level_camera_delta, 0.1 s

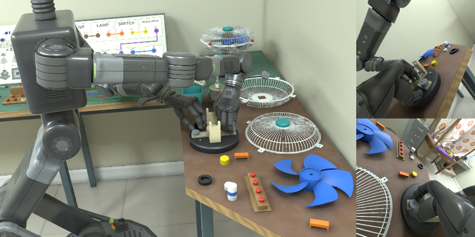R 135 641 1118, 0 100 0, -49 0 -87, 21, tips 15 27 125, 24 64 125, 6 63 125, -10 43 56, -22 42 51. L 16 638 1135, 45 82 -34, -66 57 49, 29, tips 14 -25 124, 24 -69 125, 6 -69 126, -10 -40 66, -21 -39 60. Camera 688, -3 47 88, 100 7 0

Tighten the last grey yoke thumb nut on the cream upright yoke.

R500500499501449501507t499496500i500504500m500505500r500500501l501499501 L499508500500500501518t501518501i500500500m500500500r500500499l500500500
